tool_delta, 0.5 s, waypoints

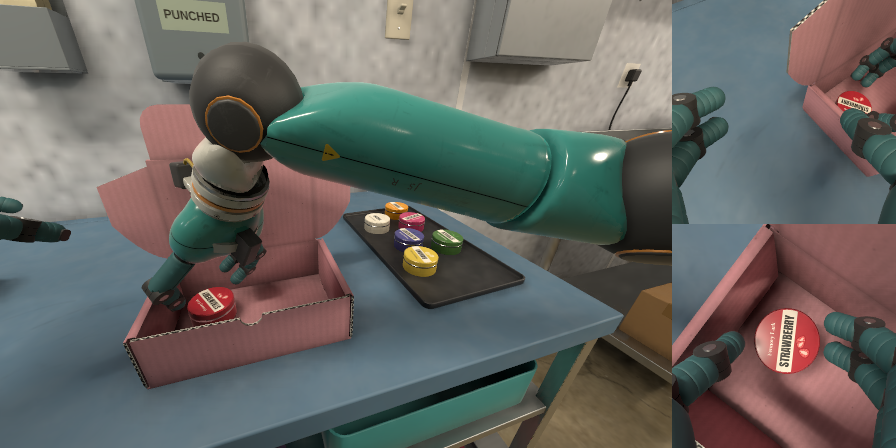R -159 203 262, -43 85 29, 56 1 83, 55, tips 0 -36 145, 12 35 146, -12 36 147. L -302 104 226, 33 57 75, 92 0 -40, 79, tips 0 49 145, 12 -48 147, -12 -48 147. Base. Head -17 25. Camera 263, 0 42 91, 100 0 0

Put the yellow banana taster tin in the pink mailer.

R484545428491500513525t500488500i500512500m500511500 L500500500t500500500i500500500m500500500 B500500500
